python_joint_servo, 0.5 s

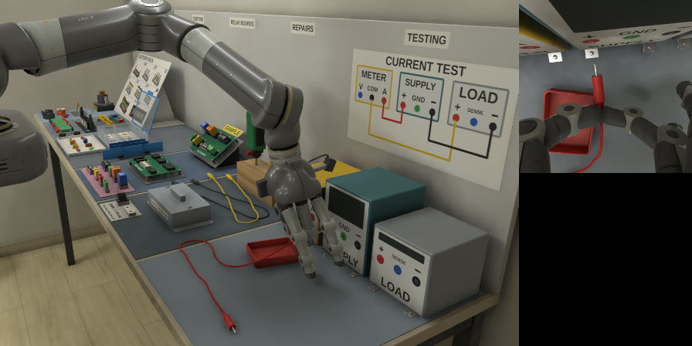R joints -17 79 -72 104 72 76 -7, 563 -311 57, 17 -9 -98, -21 -98 5, 0, tips 0 -16 159, 30 94 177, 0 4 161, -30 95 176. Torso joints 831. Base. Camera 26 -950 509, 53 77 -35, 83 -56 0
arm.servo_j([-0.305, 1.377, -1.260, 1.815, 1.249, 1.325, -0.117])
arm.gripper.move(0.000)
arm.move_thumb(0.000, -0.016, 0.159)
arm.move_index(0.030, 0.094, 0.177)
arm.move_middle(0.000, 0.004, 0.161)
arm.move_ring(-0.030, 0.095, 0.176)
torso.move(0.831)
base.move(0.000, 0.000, 0.000)

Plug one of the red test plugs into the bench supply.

arm.servo_j([-0.298, 1.379, -1.265, 1.780, 1.200, 1.343, -0.081])
arm.move_thumb(0.000, -0.004, 0.152)
arm.move_index(0.030, 0.094, 0.176)
arm.move_middle(0.000, -0.011, 0.151)
